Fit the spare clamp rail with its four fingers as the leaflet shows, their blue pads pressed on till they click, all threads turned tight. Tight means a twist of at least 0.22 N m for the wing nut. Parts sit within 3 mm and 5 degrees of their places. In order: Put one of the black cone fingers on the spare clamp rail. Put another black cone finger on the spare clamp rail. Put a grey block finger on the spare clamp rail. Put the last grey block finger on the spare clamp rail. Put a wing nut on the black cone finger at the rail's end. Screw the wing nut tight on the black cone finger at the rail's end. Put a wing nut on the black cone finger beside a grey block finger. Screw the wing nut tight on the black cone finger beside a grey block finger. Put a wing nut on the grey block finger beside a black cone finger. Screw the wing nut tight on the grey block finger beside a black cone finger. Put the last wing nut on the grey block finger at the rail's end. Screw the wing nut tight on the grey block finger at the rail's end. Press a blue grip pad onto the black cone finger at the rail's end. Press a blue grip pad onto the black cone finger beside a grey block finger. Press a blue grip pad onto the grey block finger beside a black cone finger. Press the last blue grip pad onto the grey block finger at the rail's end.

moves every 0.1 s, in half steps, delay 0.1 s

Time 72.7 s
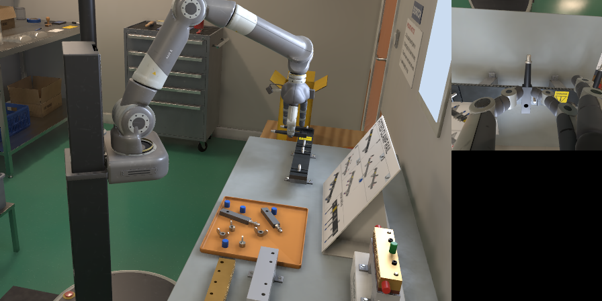C523 R570648661500600500521500598013t500481675i530596676m500517678r470595676e478547646

R519510520500502500500
R516514518
R510512510
R505510506
R503506503
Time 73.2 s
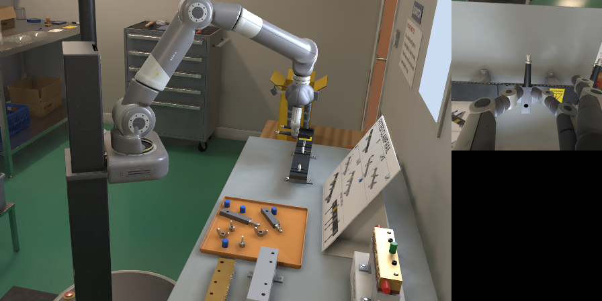C523 R575651666500600500522500598013t500481675i530596676m500517678r470595676e482550649

R500506500
R497510500
R497512500
R497516500
R499518499501500501500
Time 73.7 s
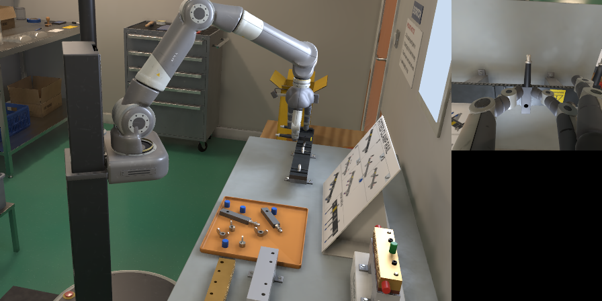C523 R575654666500600500522500598013t500481675i530596676m500517678r470595676e483551649

R499518499
R497514500
R497506500
hold
hold
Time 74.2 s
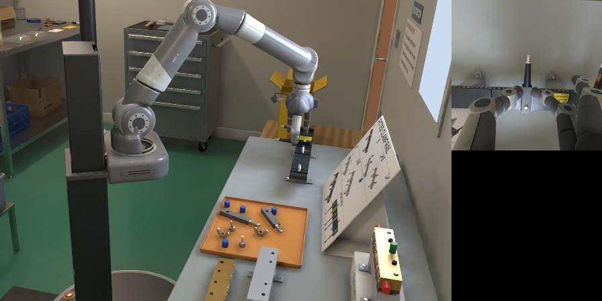C523 R575657666499600501522499598013t500481675i530596676m500517678r470595676e485552649

R497502500t500512496m500480492
R497504500t500500499m500499500
Rt500499500m500501500
Rt500497500m500502500
Rt500497500m500503499
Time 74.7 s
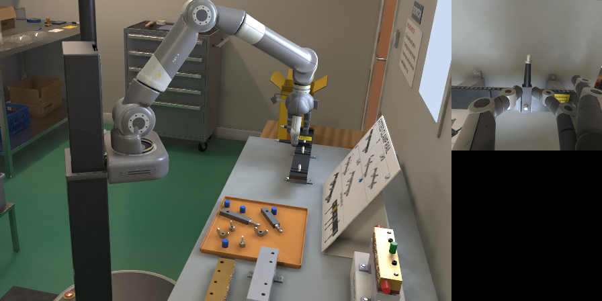C523 R575658666499600501522499598018t500479675i530596676m500520678r470595676e485552649

Rt500497500
hold
Rt500498500i500514492m500502500r500514492
R499494499t500498500i500517490r500517491
R497476497i500516490r500517490
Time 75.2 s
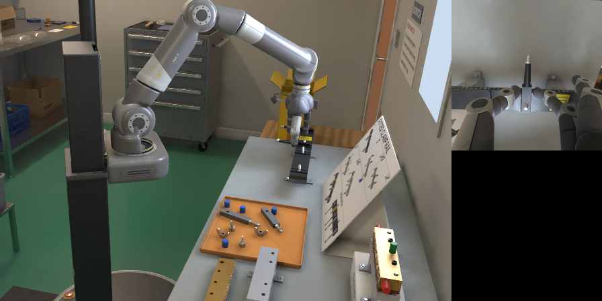C523 R575658666499600501522499598024t500476675i530602673m500523678r470602673e485552649

R497456494t500498500i500516489m500502500r500515490
R494448481500502497500i500513490r500513490
R488452464500504494500
R481464441503512489500i500503497r500505496
R476476421503520483500t500499500i500505496
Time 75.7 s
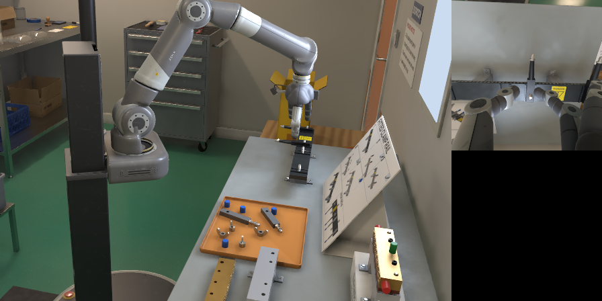C523 R574647661503600501524498597028t500474675i530620661m500525678r470623659e476546644

R470488410503524480500i500503497r500501499
R469500406504526477500i500504496
R469508403502528476500i500502498
R468510401501528477500
R468514401501530480500
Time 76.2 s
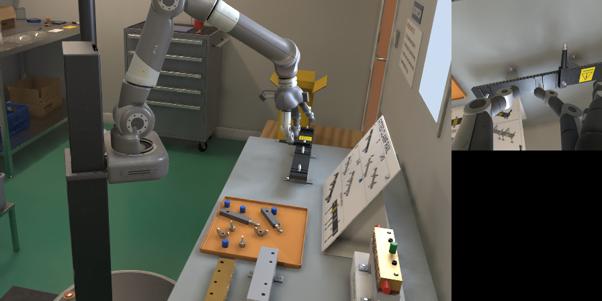C523 R567646635524597501546487588029t500473676i530625657m500525678r470624657e458538634

R468516398500530486500
R469516397502530493500
R471516396501530499500
R471518396501530507500
R472516397504530516500
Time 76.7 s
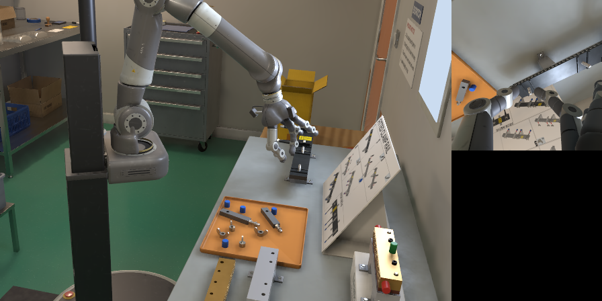C523 R559650606531595495568481571029t500473676i530625656m500525678r470624657e453537629

R476516399505530520500
R476516399506530521500
R475516403509528522500
R475518403509528522500e578528487
R475520403509528519500
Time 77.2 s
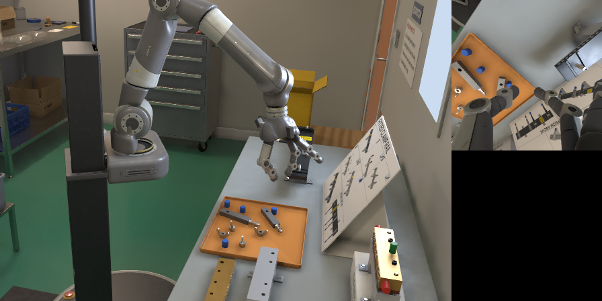C523 R552655578511599496588492548029t500473676i530625656m500525678r470624657e471542626

R477522409507524516500
R480522423504518510500
R483524444501510504500
R488526470500504500500
R495524489
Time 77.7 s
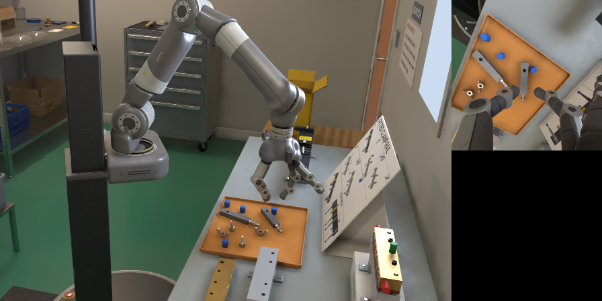C523 R547662558500600500595500532029t500473676i530625656m500525678r470624657e483549619

R497516497
hold
hold
hold
hold
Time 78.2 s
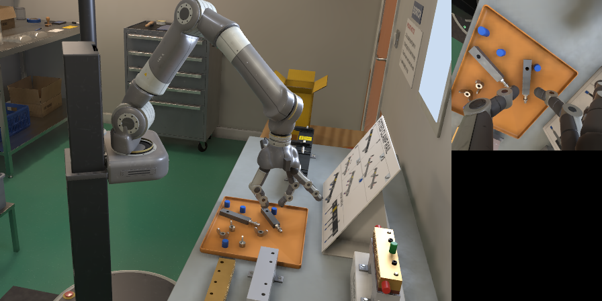C523 R547664557500600500595500532029t500473676i530625656m500525678r470624657e484549619

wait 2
R499514501
R499528501
R497534500
R497536500
R497532500500500500500
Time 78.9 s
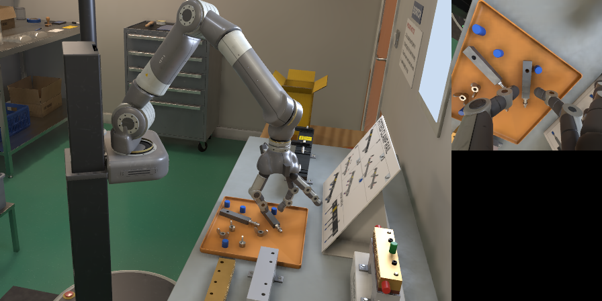C523 R547670557500600500595500532029t500473676i530625656m500525678r470624657e487551618

R499526501
R499520499
R497514500
R497506500
hold
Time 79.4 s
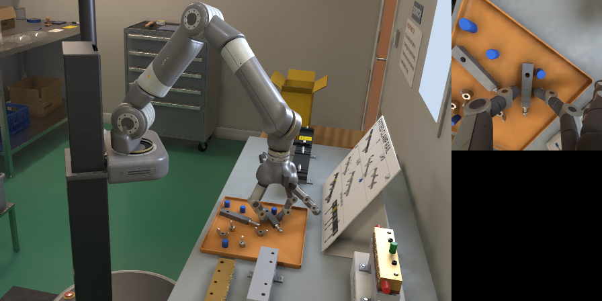C523 R547676557500600500595500532029t500473675i530625656m500525678r470624657e489553617

Rt500501500i500499501m500497500r500499501
Rt500505499i500494505m500492498r500495505
Rt500509497i500493506m500485495r500493506
Rt500518494i500493506m500475490r500493506
Rt500523491i500492506m500470485r500492506
Ri500492506r500492506
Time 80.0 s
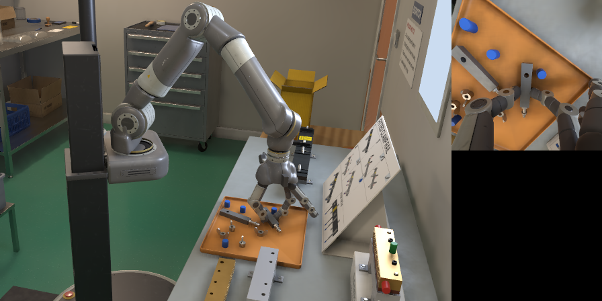C523 R546676557500600500595501531014t500478674i530617664m500515675r470616664e489553617

Rt500523491i500492506m500471486r500492506
Ri500492505r500492505
Ri500492505
Ri500493504m500470485
Ri500493504r500495503
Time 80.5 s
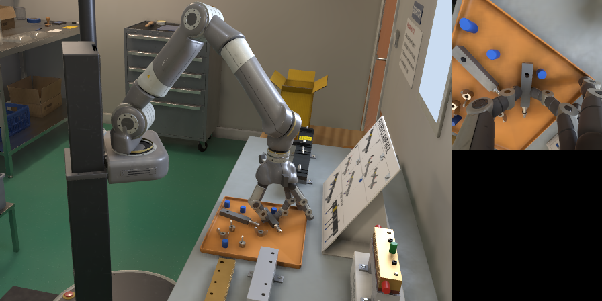C523 R546676557500600500595501531014t500479674i530605672m500516675r470606671e489553617

R500498500i500494503r500493504
R500480500
R498458504i500496501
R500444514500504497500
R505442526497510494500i500497501r500498501
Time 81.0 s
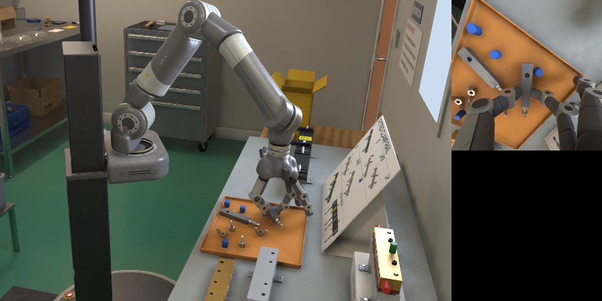C523 R547668559501600500595499530014t500479674i530597675m500516675r470600674e485550619

R509452536496520493500
R509462541496530490500
R510468543496534487500
R509474541498534489500
R510480543499532487500
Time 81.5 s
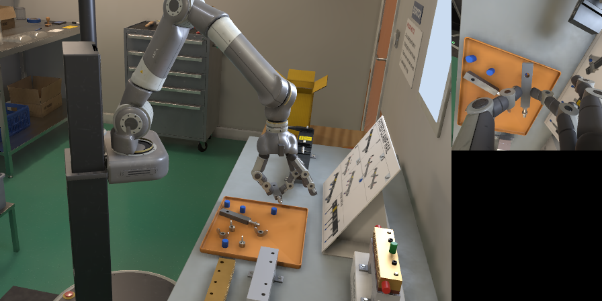C523 R550658570510599495599490504014t500479674i530595676m500516675r470599675e473543627

R510484543500532486500
R508484544502534484500
R508486544503534486500
R510488546505532485500
R510488546505532485500
